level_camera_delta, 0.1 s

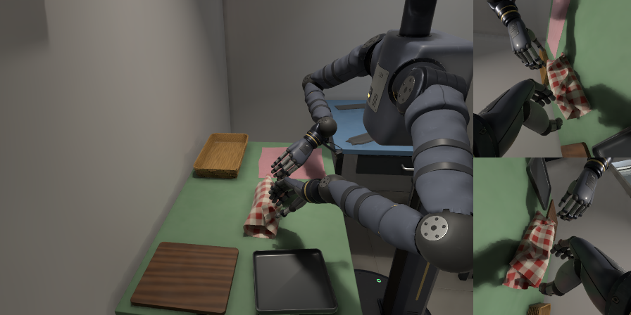R 132 599 979, -68 71 20, -37 -10 -92, 70, tips 15 4 124, 21 89 126, 4 89 125, -12 90 122, -28 91 108. L 97 597 771, -69 72 8, -5 7 -100, 40, tips 15 -19 124, 21 -74 125, 4 -74 125, -12 -75 121, -27 -76 110. Camera 711, -2 48 88, 100 5 0

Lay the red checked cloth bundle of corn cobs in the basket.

R490497488486524492501t500500500i500500500m500500500r500500500l501500500 L499496480507483486501t500500500i500500500m500500500l500500500
